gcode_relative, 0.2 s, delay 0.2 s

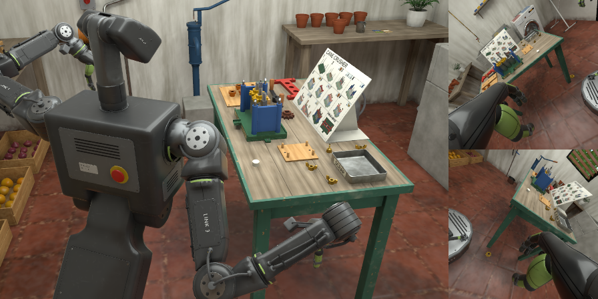R 52 -508 862, -1 1 -100, 95 32 -1, 46, tips 15 16 125, 24 77 125, 6 77 125, -10 40 66, -21 39 59. L 436 336 1062, -1 0 -100, -47 88 0, 45, tips 15 -17 124, 24 -77 125, 6 -77 125, -10 -40 66, -21 -39 60. Base. Camera -742 -539 1615, 82 28 -50, 32 -95 0

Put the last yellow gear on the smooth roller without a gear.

T1 G91 G1 X0.1 Y0.5 Z-0.1 A0.0 B0.0 C0.0 S46.2
T2 G91 G1 X0.5 Y0.2 Z-0.3 A0.0 B0.0 C0.0 S45.3
M100 (base) -5.6 -5.2 0.7
